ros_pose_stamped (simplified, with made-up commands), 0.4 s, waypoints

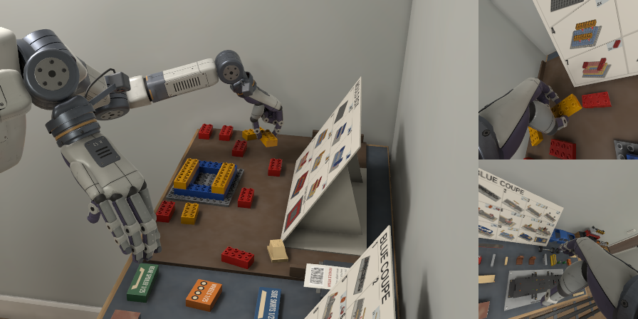R 621 -65 1224, 0 0 -100, 100 0 0, 96, tips 15 -12 123, 21 106 124, 4 106 125, -13 107 122, -28 104 102. L 226 800 949, 0 1 -100, -56 -83 -1, 15, tips 17 -26 124, 16 -67 125, 6 -45 63, -10 -42 57, -22 -42 51. Base. Camera 1239 -588 1742, -56 70 -45, 77 63 2
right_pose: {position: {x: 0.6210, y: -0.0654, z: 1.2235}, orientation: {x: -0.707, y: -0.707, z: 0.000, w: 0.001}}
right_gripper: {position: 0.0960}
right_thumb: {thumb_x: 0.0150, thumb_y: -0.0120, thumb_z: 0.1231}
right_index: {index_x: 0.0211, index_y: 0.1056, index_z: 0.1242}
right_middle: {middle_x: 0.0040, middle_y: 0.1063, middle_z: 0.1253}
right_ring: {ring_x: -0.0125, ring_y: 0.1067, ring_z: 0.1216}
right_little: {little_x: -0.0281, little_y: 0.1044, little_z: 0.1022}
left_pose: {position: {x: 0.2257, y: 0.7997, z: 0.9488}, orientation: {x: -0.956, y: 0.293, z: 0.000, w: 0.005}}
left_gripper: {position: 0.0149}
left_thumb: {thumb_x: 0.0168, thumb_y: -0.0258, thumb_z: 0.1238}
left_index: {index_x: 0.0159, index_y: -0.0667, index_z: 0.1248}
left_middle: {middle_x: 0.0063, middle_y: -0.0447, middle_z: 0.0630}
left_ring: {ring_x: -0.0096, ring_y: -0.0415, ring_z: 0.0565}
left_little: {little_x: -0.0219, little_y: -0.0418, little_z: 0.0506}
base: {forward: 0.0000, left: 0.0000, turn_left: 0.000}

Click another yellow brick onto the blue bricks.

right_pose: {position: {x: 0.6213, y: -0.0653, z: 1.2234}, orientation: {x: -0.707, y: -0.707, z: 0.000, w: 0.000}}
left_pose: {position: {x: 0.2154, y: 0.7576, z: 0.9584}, orientation: {x: -0.990, y: 0.143, z: -0.001, w: 0.001}}
left_gripper: {position: 0.0000}
left_thumb: {thumb_x: 0.0183, thumb_y: -0.0473, thumb_z: 0.1173}
left_index: {index_x: 0.0188, index_y: -0.0457, index_z: 0.1178}
left_middle: {middle_x: 0.0063, middle_y: -0.0442, middle_z: 0.0633}
left_ring: {ring_x: -0.0107, ring_y: -0.0431, ring_z: 0.0555}
left_little: {little_x: -0.0215, little_y: -0.0415, little_z: 0.0510}
base: {forward: -0.0001, left: 0.0000, turn_left: 0.000}
